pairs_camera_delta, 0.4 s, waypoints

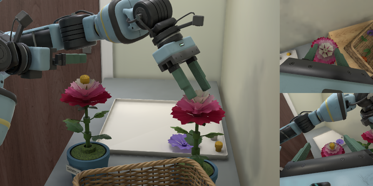R -183 -85 987, 56 -9 83, 83 10 -55, 110. L 133 -8 957, 50 87 -7, -59 28 -75, 56. Camera 619, 0 -94 -35

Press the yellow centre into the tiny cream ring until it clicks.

R: position x=+0 y=+0 z=+0 | L: position x=+5 y=-34 z=+9 rotation rx=+0.0 ry=-0.2 rz=-0.1
